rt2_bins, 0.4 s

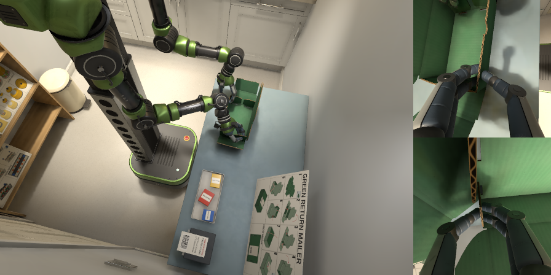R 533 -84 951, 61 1 -79, 2 100 4, 0, tips 0 -8 145, 12 6 145, -12 6 145. L 435 108 959, 31 -49 -82, -93 1 -36, 0, tips 0 6 144, 12 -9 147, -12 -7 146. Base. Camera 476 -634 2105, -8 40 -91, 97 22 1

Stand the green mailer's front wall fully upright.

0 127 129 127 119 98 122 255 128 128 128 128 128 128 128 128 128 128 128 128 128 128 128 255 128 129 129 128 129 127 128 128 128 128 128 128
